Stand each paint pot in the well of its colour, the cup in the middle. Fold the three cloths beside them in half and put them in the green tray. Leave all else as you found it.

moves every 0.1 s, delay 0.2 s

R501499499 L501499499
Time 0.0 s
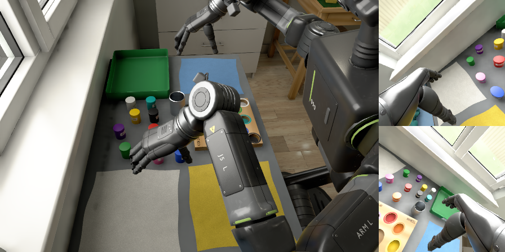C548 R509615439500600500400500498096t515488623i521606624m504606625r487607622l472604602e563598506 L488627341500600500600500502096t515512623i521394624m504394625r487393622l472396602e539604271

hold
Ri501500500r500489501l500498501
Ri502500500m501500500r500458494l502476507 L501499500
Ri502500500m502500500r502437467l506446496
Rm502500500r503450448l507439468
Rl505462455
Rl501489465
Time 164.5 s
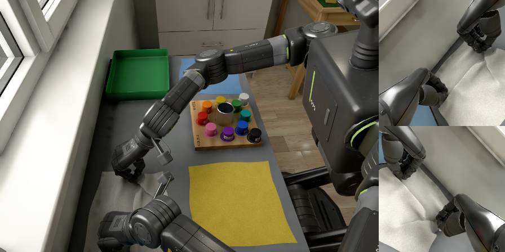C548 R462664352499600500405499468000t513538622i521548625m503550625r487551622l472552610e522623431 L464663310499600500597501474000t515457624i522448626m504450626r488449622l473447609e553610258

R504494500t501477502i500526502m500526502r500528501l499524500 L503495501t500527501i500472501m500475501r500475501l499474501
R504497499t500479501i500527500m501520500r501520499l501524499 L503497501t500528500i499475500m500476500r501475499l500478500
R503499500i499517498m501513499 L503499502i498484498m500486499l501489499
R504499500t500495500i500510498m500507499r500505499l502508499 L504499502m500491499r500492499l502492498
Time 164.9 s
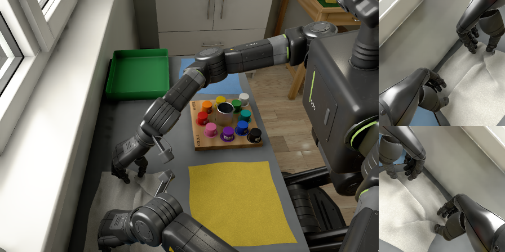C548 R463662351499600499405499467040t514518624i522571628m504573627r487576623l471575610e521623431 L465662310499600500597501474041t515481625i523423627m504427626r487426623l471423611e553609258

R504499500i500503499 L504499502i499498499r500497500
R504499500t501501500i500501499 L504499501l501496499
R504499500t501501500 L503499501t501500500
R504499500 L503499501
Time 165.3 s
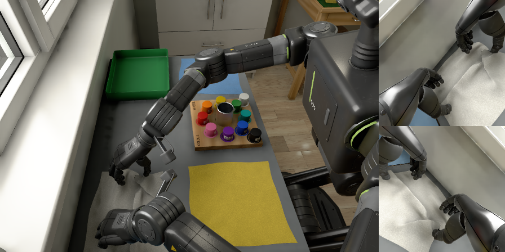C548 R464662351499600500405499468053t514513624i521580626m504580626r487580622l473583609e522623431 L466662311499600500597501474056t514489624i521417625m504418625r488418622l473416609e554610257

R503499500 L503499502
R503499500 L504499502
R504499499 L504498502
R504499499 L503498502
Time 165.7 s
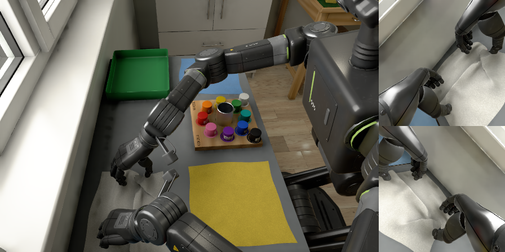C548 R465662350499600500405499468052t515513624i521580625m504580626r487581622l473583609e522623431 L467662311499600500597501474056t515489624i521417625m504418625r488418622l473415609e554610257

R503501500 L502501502
R502505501 L502506501
R501508501 L501509501
R500509501 L501508501
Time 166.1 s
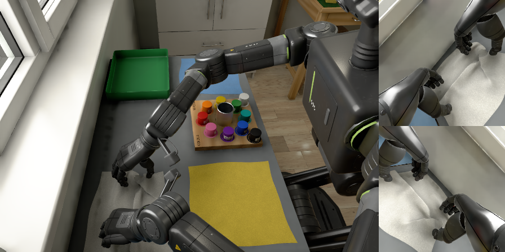C548 R466663350499600500405499467052t515513624i521580625m504580626r487581622l473583609e522624431 L468663311499600500597501474056t515489624i521417625m504418625r488418622l473415609e555610257

R501507501 L501507501
R501506501 L501506501
R501504501 L501504501
R501503501 L501502501
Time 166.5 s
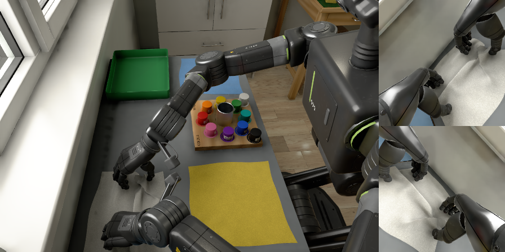C548 R466667350499600499405499467052t515513624i521580625m504580626r487581622l473583609e522626431 L468667311499600500597501474056t515489624i521417625m504418625r488418622l473415609e554612257

R501501501
hold
Rm501500499
hold
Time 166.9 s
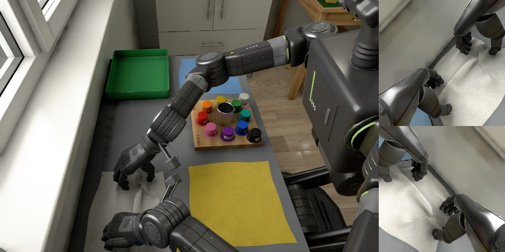C548 R466667350499600499405499467052t515513624i521580625m504580626r487581622l473583609e522626431 L468667311499600500597501474056t515489624i521417625m504418625r488418622l473415609e555612257

hold
hold
R502501501t500497500i500502500m500503500r500503500l500502500 L502501500t500503500i500498500m500497500r500497500l500497500
R503501502t500496500i500503500l500503500 L503501500m500496500
R504501502t500492500i500505500m500505501r500505500l500504500 L504501500t500506500i500496500m500493500r500495500l500496500
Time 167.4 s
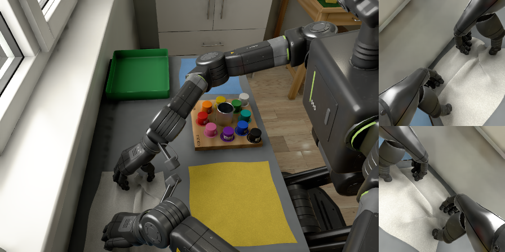C548 R466667350500600500405499467052t515513624i521581625m504580625r487581622l473583609e522626431 L468667311499600500597501474056t515489624i521417625m504418625r488417622l473415609e554612257

R505501502t500493500i500502500m500502500r500502500l500501500 L505501500t500506501i500498500m500496501r500499500l500499500
R505501502t500488500i500505500m500505500r500505500l500501500 L505501500t500511500i500495500m500492500r500496500l500498499
R505501503t500491500i500501500m500501500r500501500l500501500 L505501499t500508500i500499500m500496500r500499500l500499500
R505501503t500486499i500505500m500505500r500505500l500505499 L505501499t500513500i500495500m500492500r500494500l500496499
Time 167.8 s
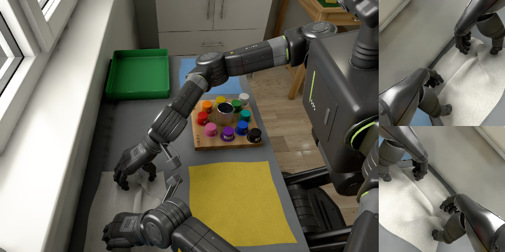C548 R467667350499600499405499468060t515511624i521585626m504585625r487586622l473587609e523627432 L469667311499600500597501474063t515491625i521413625m504412625r488413622l472411609e555612256

R505501503t500490499i500502500m500502500r500502500l500501500 L505501499i500498500m500495500r500497500
R504501502t501486499i500506500m500506500r500506500l500506498 Lt500513499i500494500m500492500r500494500l500495498
R504500502t500496500m499505500l500504499 L504501499t500511498i500494500m500492500r500495500l500495498
R504500502i500506500m499508501r500506500l500506497 L504501499t500509498m500492500r500495500
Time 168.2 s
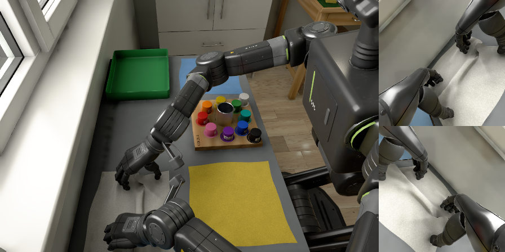C548 R469667351499600499405499467078t515497624i521590626m504590625r487590622l472591609e523627433 L470667311499600500597501474080t515502625i521409625m504405625r488408622l472407608e556612256

R504500502t500502501m500508501r500504500l500504498 L504500500t501509498i500495500m500491500r500495500l500496498
R503500502t500499501i500505500m500510500r500505500l500505498 L504500500t501500500
R503501502t500500501i500503500r500503500l500503499 L503500500t500497501i500496500m500492499r500496499l500496498
R503501502t500496500i500505500m500510499r500505500l500503499 L503500500i500497500r500497499
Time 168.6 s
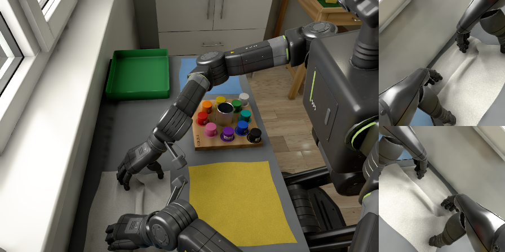C548 R470667351499600499405499467086t515496625i521597626m504597626r487597622l472598606e523628434 L472667310499600500597501474096t515513623i521401625m504398625r487401622l472403606e557612255

R505501503t500493499m500503500r500505500l500503499 L503500500t500499501i500496500m500493500r500496500l500495498
R505501503t500490497i499504499r500505500l500503498 L504500500t500501500m500495500r500496500
R505501503t500490497i499503499r500504500l500503498 L504500499i500498499l500498499
R504500502t500490497i500504499m500501501r500504500l500503498 L504500499t500505499i500497499m500498500r500497500l500497499
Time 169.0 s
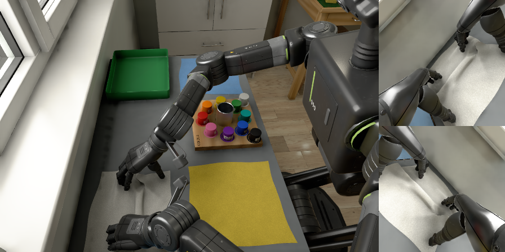C548 R471668352499600500405499468096t515492624i521602625m504606625r487603622l472601604e523628434 L473668310499600500597501474096t515509624i521397625m504391625r487396622l472398604e558612255

R504500502 L504500500m500501500
R506500502t500501500 L504500500t500505498i500495498m500504500
R508500501m500497500l500501500 Li500498500m500505501
R508500501t500504501e499498501 L503499501t500502499m500505501
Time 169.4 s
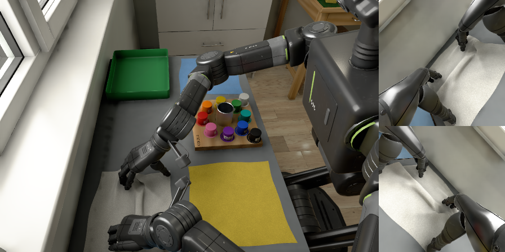C548 R472668352499600499405499467096t515483621i521605625m504609625r487607622l472604602e523628435 L474668310499600500597501474096t515512623i521395624m504389625r487393622l473397603e559612254

R508499501t500503501m500494500 Lt500499501m500505502
R508499501 L502499501t500498501m500506501
R507499500m501495501 L502499500m500506501
Lm500506501
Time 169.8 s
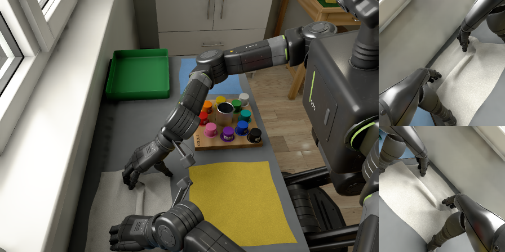C548 R476668352499600499405499467096t515488623i521605625m504607625r487607622l472605602e523628437 L474668310499600500597501474096t515513623i521394624m504391625r487393622l473397603e559612254

Lm500505501
R501500501 L501500501
hold
R501499501 L501499501
R501495501m500497501 L501496501
R501491500t500506502i500497501m500495501r500497500l500498501 L501491501t500497501i500508502m500506501r500503500l500503502
R499488499t500511502i500491501m500492500r500492500l500494503 L500487502t500492502i500514502m500508500r500508500l500507504
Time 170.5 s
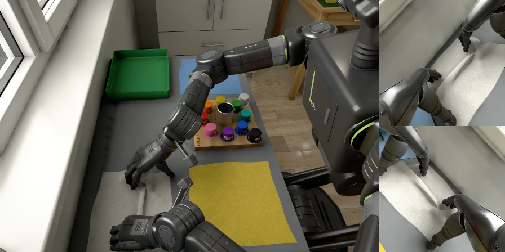C548 R476667352499600500405499468096t515488623i521605625m504605625r487607622l472605602e523628437 L474667310499600500597501474096t515513623i521394624m504395625r487393622l473397603e560612254

R497488499t500514501i500488500m500489499r500489500l500492504 L499487502t500489501i500515501m500511499r500512500l500510505
R496492499500500501500i500490500m500489500r500489500 L498492503500500501500t500488501i500504500m500511500r500512500l500508504
R495496498i500498499m500495500r500491500l500496502 L497496503t500491500i500503500m500505500r500505500l500503501
R496499498i500497500m500496500r500496500l500495502 L497499503t500496500m500503500r500505500l500502501
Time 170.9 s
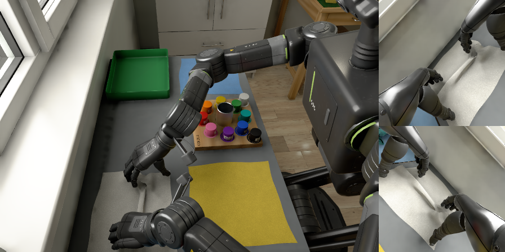C548 R475664352499600500405499467079t515500625i521593626m504595625r487597622l472598606e522626436 L474664310499600500597501474080t515503625i521409626m504406625r487404622l472405607e559611254

R496499498t500496499i500499500m500499500r500497500 L497499503501500501500t499500500i500499500m500500499
R496499498499500501500t500503501i500493501m500496500 L498498504t500489500i500505500m500504499e497497502
R495498498t500501500i500499500m500499500 L498498503500500501500t500499500i500501500m500501500
R496498498500500501500t500508500i500497500m500498500 L498498503t500494500i500503500m500503500
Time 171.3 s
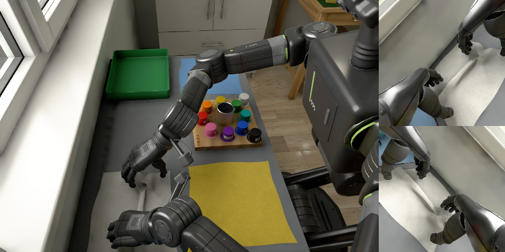C548 R473664350498600499405498467072t515503625i521589626m504590625r487590622l472592608e522626434 L472663311498600501597502474070t515496625i521409626m504410625r487410622l473409609e558610254

R496499499500500501500t501519499i500492500m500496500 L498500503500500501500t500504500i500499500m500499501
R496499498t501528496i499485499m500492499 L498499503
R496499498499500501500t500493499i500504500m500502500l501498501 L498499503500500501500
R496499498 L498498503
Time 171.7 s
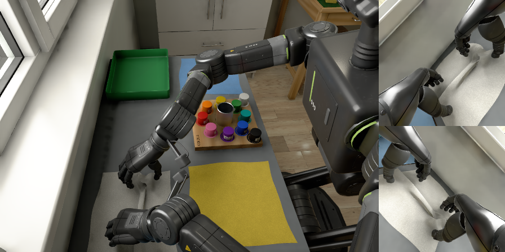C548 R471663349497600499405497467045t516522624i521579626m504584625r487590622l472592608e522625432 L471663312497600501597503474068t515494625i521411626m504411625r487410622l472409609e557610255

R496499499l500499500 L498499503500500501500
R498500499500500501500l500501500 L499500502
R500501500 L500501501
R501504501 L501504501
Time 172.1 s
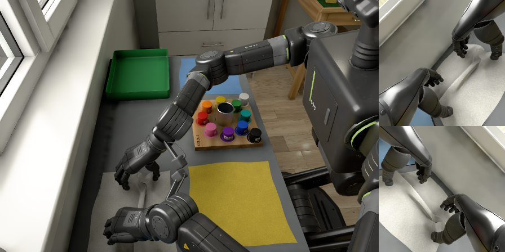C548 R469663348496600499406496467068t515505624i521589626m504589625r487590622l473589609e522625431 L470664313496600501596504474069t515495625i521411626m504411626r487410622l472409609e556611256

R501506501 L501506501
R501507501 L501507501
R501506501 L501505500
R501504501 L501504501
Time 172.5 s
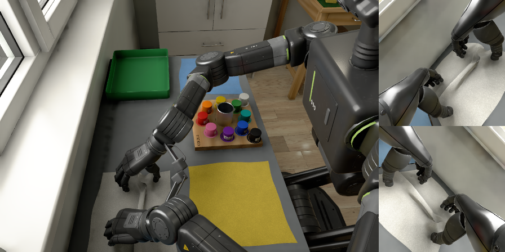C548 R469666348496600499406496467069t515505624i521589626m504589625r487590622l473591609e523627431 L470666313496600501596504474069t515495625i521411626m504411626r487410622l472409609e556612256

R501502501 L501502501
R501502501
Lt500500499
hold
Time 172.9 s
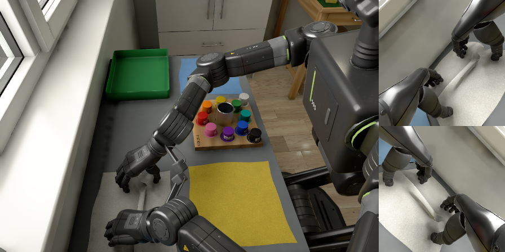C548 R469667348496600499406495467069t515505624i521589626m504589625r487590622l473591609e523627431 L470667313496600501596504474069t515496625i521411626m504411626r487410622l472409609e556612256

Rt500499500 L501502500
R501502501 Lt501500500
hold
Rt499497501i500503500m500503500r500503500l500503499 Lt501502501i500497500m500498500r500498500l500498499
R502502501t499496501 L502502500t501503501m500497500r500497500
R503502502t499496500 L504502500
